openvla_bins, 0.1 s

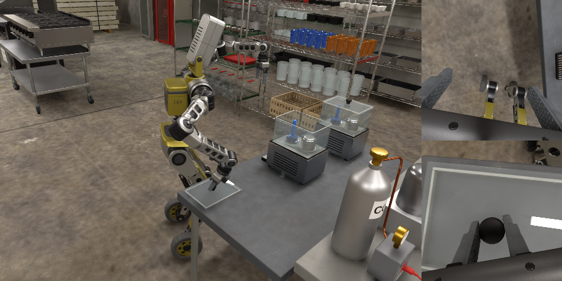R 9 232 1634, -39 70 59, 49 -38 78, 33. L 324 -396 2101, -4 88 47, 23 46 -86, 110. Base. Camera 998, 4 -88 -47

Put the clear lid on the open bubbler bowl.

128 126 127 128 128 128 53 128 128 128 128 128 128 255 128 128 128
